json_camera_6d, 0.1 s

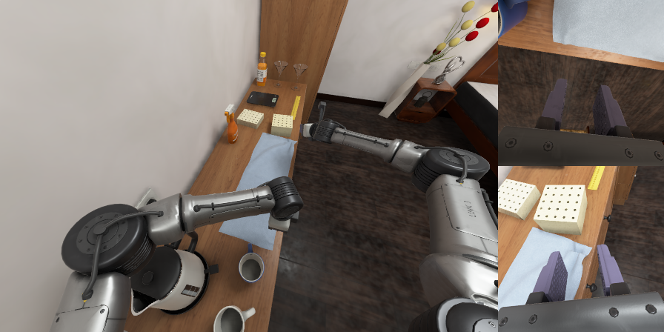R 278 -182 796, -8 -31 95, 99 -8 6, 40. L 98 175 530, 10 59 80, 28 -79 55, 36. Base. Head -30 52. Camera 1492, 0 -62 -79
{"right": {"position": [0.278, -0.182, 0.796], "rotation": [-0.057, -0.947, -0.316, 0.995, -0.080, 0.061], "gripper": 0.040}, "left": {"position": [0.098, 0.175, 0.530], "rotation": [-0.956, -0.167, 0.242, 0.277, -0.788, 0.550], "gripper": 0.036}, "base": [0.000, 0.000, 0.000], "head": [-0.523, 0.908]}

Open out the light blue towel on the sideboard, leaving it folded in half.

{"done": true}
